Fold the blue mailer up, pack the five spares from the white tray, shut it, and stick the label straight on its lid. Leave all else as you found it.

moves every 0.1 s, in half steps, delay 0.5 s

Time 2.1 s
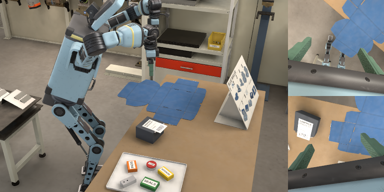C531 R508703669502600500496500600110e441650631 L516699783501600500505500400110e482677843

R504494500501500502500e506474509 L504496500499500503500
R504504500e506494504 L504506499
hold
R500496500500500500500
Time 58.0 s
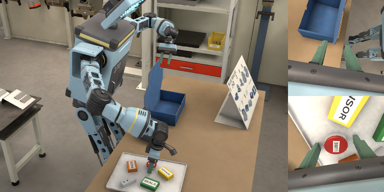C531 R510779562483598504479500402076e449695572 L531728739477571433405500532040e510691845

R500500500500500500490
R500500500500500500490
R500502500500500500490
hold
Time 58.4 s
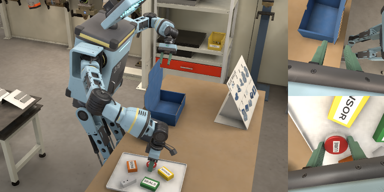C531 R511779562483598504479500402049e449695572 L531728739477571433405500532040e510691845

hold
R501464502
R503426507
R509402529
R516406556
R526430586500502500500e514470503
R534462611
R537484623501502502500
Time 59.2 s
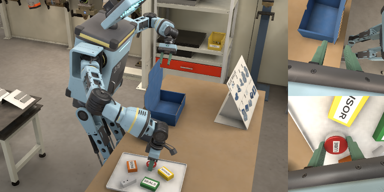C531 R510776562483598504479500402048e448694572 L531728739477571433405500532040e510691845

R538496627503504501500
R539500629502504499500
R537502630500504500500e570496528
R537502630500504500500e577494536
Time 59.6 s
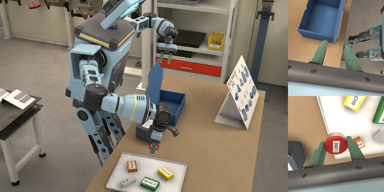C531 R514757573484599503478500402048e447687571 L531728739477571433405500532040e510691845

R538500627
R537500630502504499500
R536500628
R536500628500504500500
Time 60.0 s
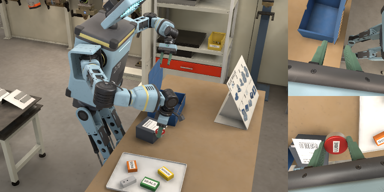C531 R522755600483598504476500403048e458686575 L531728739477571433405500532040e510691845

R537502630e580502576
R537502630502504499500e574502582
R538500627e568504589
R537500625502504499500
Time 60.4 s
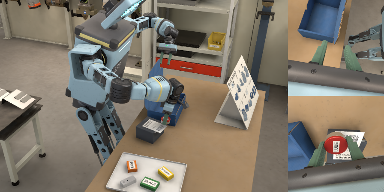C531 R530756628483598504473500404048e475686584 L531728739477571433405500532040e510691845

R536502626
R530500607500502500500
R523500584
R512500547
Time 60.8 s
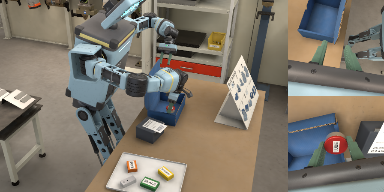C531 R538756656483598505471500404048e493687600 L531728739477571433405500532040e510691845

R503500514
hold
hold
hold
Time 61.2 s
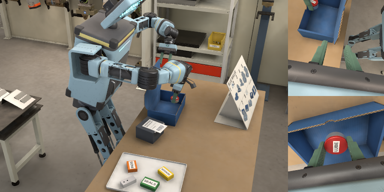C531 R545756682483598505469500405048e505689620 L531728739477571433405500532040e510691845

hold
R496526501
R494552502
R494570502
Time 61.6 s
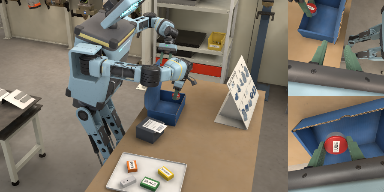C531 R547756688483598506468500405048e507690626 L531728739477571433405500532040e510691845

R498572501
R498570501
R499560498
R499542498499502498500
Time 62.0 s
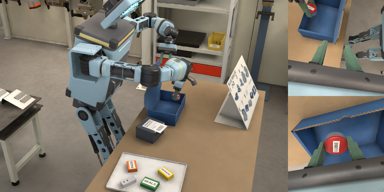C531 R547758688483598506469500405048e507691626 L531728739478571433405500532040e510691845

R500522500
R500508500500500500500
R500502500500500500514
hold
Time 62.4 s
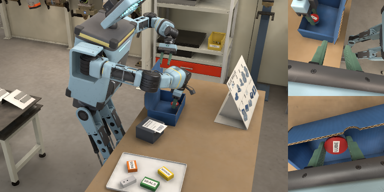C531 R546773688483598506469500405048e507699628 L531728739477571433405500532040e510691845

R500504500
hold
hold
hold
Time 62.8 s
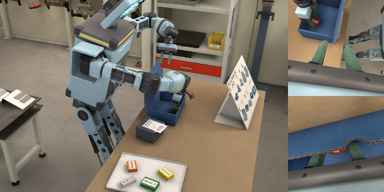C531 R546779688484599506468500405048e507702629 L531728739478571433405500532040e510691845

R500458500
R499416498
R498386486
R494386468501500502514
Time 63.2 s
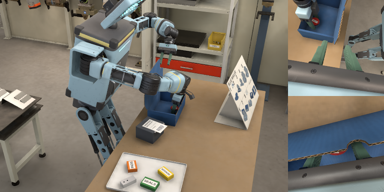C531 R546780688484599506468500405062e507703629 L531728739477571433405500532040e510691845

R486408434
R478442403501502502500e463458414
R472480382500504500500
R468504368500504500500
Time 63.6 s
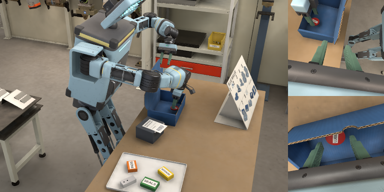C531 R546768688484599505468500405062e507698627 L531728739478571433405500532040e510691845

R467512365501504502500
R467516365499504503500
R467518365498504501500
R467518365498504501500e419500433
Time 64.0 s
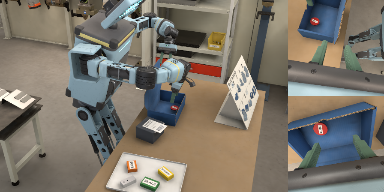C531 R542751672484599506467500406076e502686613 L531728739477571433405500532040e510691845

R468516366500504500500e421500443
R468514366500504500500e424502451
R465518365499506503500e426506456
R467516365e433506467
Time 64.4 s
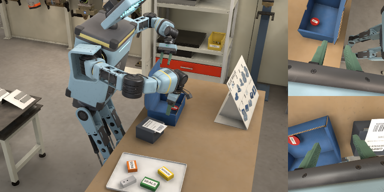C531 R535754643484598506464500407076e487686593 L531728739478571433405500532040e510691845

R469514364500504500500e438506473
R468514366499504498500e446504479
R466518367498504501500
R468514366498504501500
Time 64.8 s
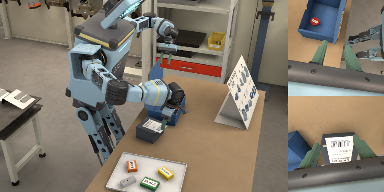C531 R528757614484598507461500408076e469687580 L531728739477571433405500532040e510691845

R468514366500506500500
R468516366
R468516366497504499500
R469516370497504499500
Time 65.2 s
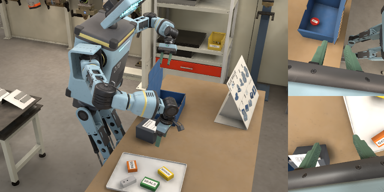C531 R521761584484598508458500409076e455688574 L531728739477571433405500532040e510691845

R473514386
R480510413
R489506452
R500502485
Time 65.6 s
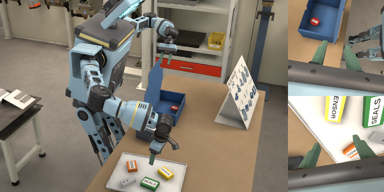C531 R514764555484598509455501411076e450690572 L531728739478571433405500532040e510691845

hold
R503500501
hold
hold
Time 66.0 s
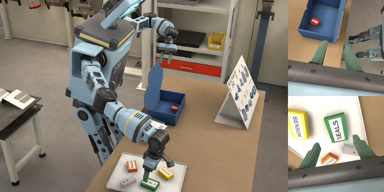C531 R508766533485598509453501412076e456694574 L531728739478571433405500532040e510691845

R500522500
R501542502
R503552501
R502546499500498500500
R500536500
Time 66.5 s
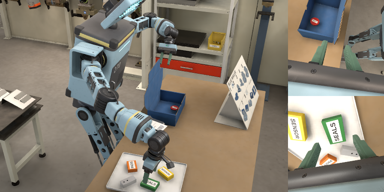C531 R508766533485599508454500411076e457695575 L531728739477571433405500532040e510691845

R500520500
R500508500
hold
hold
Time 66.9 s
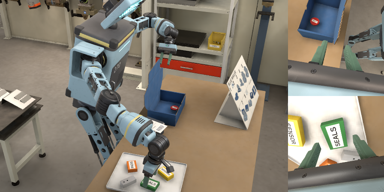C531 R509774533485598508454500411076e460699577 L531728739477571433405500532040e510691845

R500500500500500500460
R500500500500500500460
R500500500500500500460
R500500500500500500460
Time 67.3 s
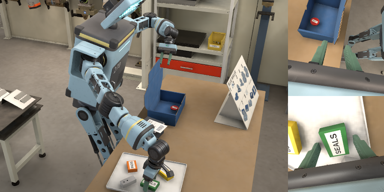C531 R509779533485598508454500411076e462702578 L531728739477571433405500532040e510691845

R500500500500500500490
R500500500500500500490
R500500500500500500490
hold
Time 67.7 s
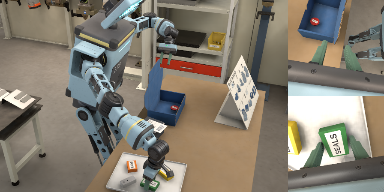C531 R509779533485598508454500411053e462702578 L531728739477571433405500532040e510691845

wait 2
R501460502
R504420509
R506404530e453436474
R507414555e450442477
R511434582
R515462608503498501500
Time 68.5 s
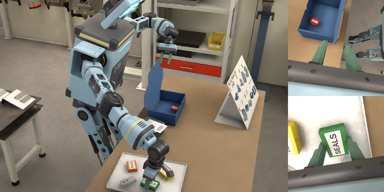C531 R509778533484598508455500411048e462702578 L531728739477571433405500532040e510691845

R519482626
R520494634501496502500
R520498641500496500500
R521502643502496499500e519494505
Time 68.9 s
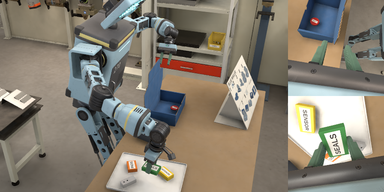C531 R510759541485599507454499411048e452690573 L531728739477571433405500532040e510691845

R521502643503496501500e532492509
R523500642503496501500e544496513
R521504643503496501500e554500517
R521500643502496499500
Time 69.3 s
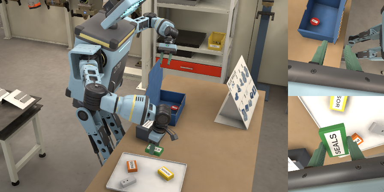C531 R514755568484599507457499410048e446687571 L531728739477571433405500532040e510691845

R520500641500496500500
R520502641500496500500
R520502641502496499500e583500546
R520500641502496499500e587498555
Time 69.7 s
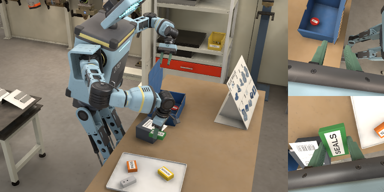C531 R518756598484598507459499409048e452686573 L531728739477571433405500532040e510691845

R520500641502496499500e589502566
R520500641502496499500e587506577
R520500641500496500500e585506587
R519500639500496500500e579506595
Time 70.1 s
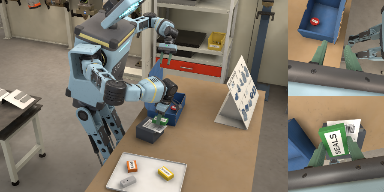C531 R522756629484598506462499407048e467686579 L531728739477571433405500532040e510691845

R517502640502496499500e573510602
R519498639502496499500e563508608
R517500629e552508608
R514500609
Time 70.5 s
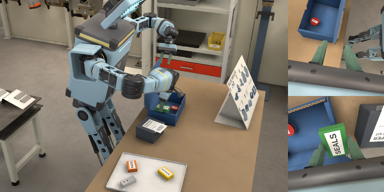C531 R526756659484598506465500406048e487687593 L531728739478571433405500532040e510691845

R509502572
R504500531
hold
hold
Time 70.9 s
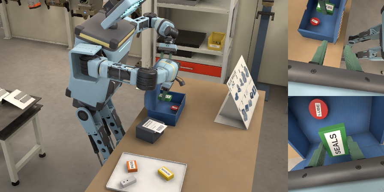C531 R530756689483598505468500405048e503688615 L531728739477571433405500532040e510691845

hold
R500526500
R499552498
R499570498
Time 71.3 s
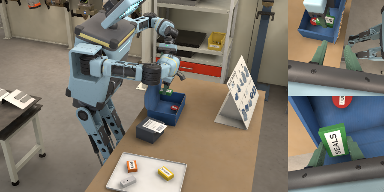C531 R532756702483598505468500405048e509689629 L531728739477571433405500532040e510691845

R499574498
R498570501
R500560500
R499540498
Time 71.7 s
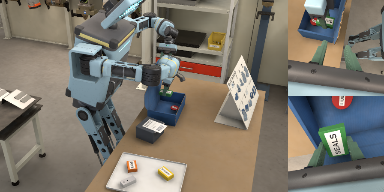C531 R532760702483598506468500405048e509690629 L531728739477571433405500532040e510691845

R500522500
R500508500
R500504500500500500514
hold
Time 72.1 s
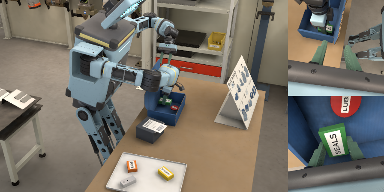C531 R532775702483598506468500405048e508699631 L531728739477571433405500532040e510691845

hold
hold
hold
hold
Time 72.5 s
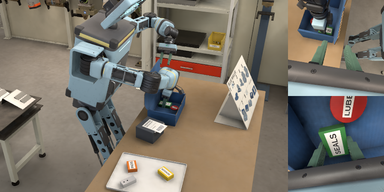C531 R532779702484598506468500405048e508703632 L531728739478571433405500532040e510691845

R506462489
R517424474
R537410442
R549420413500500500504
R549436387500506500500
R538456375501512502500
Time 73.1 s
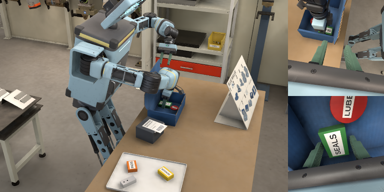C531 R532779701483598506468500405062e508703632 L531728739477571433405500532040e510691845

R519474365499516503500
R502484361498518501500
R488492358500518500500e436484410
R482500359500516500500
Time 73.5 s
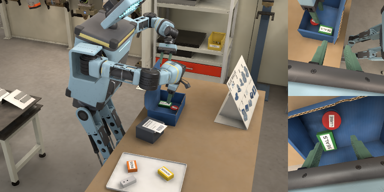C531 R540761687484599506467500406066e506693623 L531728739477571433405500532040e510691845

R480502359498516501500
R478502360498516501500
R480500359500518500500
R480500359500518500500
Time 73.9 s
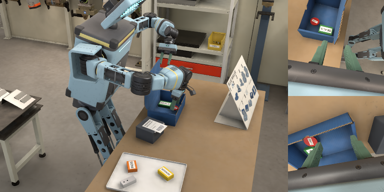C531 R543755658484598508456500410066e496689604 L531728739477571433405500532040e510691845

R480500359498516501500
R478500360498516501500e449494469
R478500360498516501500
R480500359500516500500
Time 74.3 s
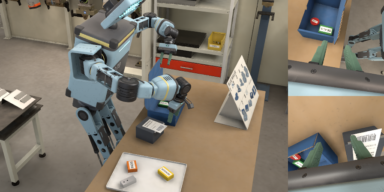C531 R539755627485598510445500416066e481687588 L531728739477571433405500532040e510691845

R480502359500516500500
R479504362498516501500
R481514367498516501500
R484528379497516499500
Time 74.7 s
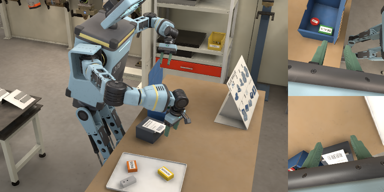C531 R534755597487598512435500424066e467687579 L531728739477571433405500532040e510691845

R488546410497510499500
R492558447
R498544479
hold
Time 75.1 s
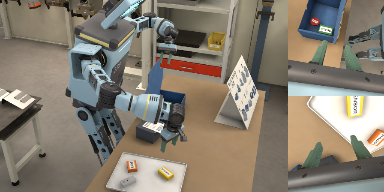C531 R530756566488598513426500433066e461689576 L531728739478571433405500532040e510691845

hold
R500500500 L500500500
R500504500
R500520500
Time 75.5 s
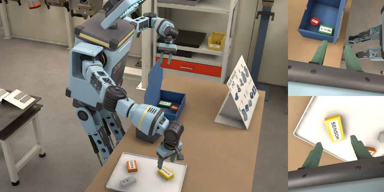C531 R527766549489598514422500437066e466695579 L531728739478571433405500532040e510691845

R501540502500498500500
R501550502
R500548500
R500536500500500500500
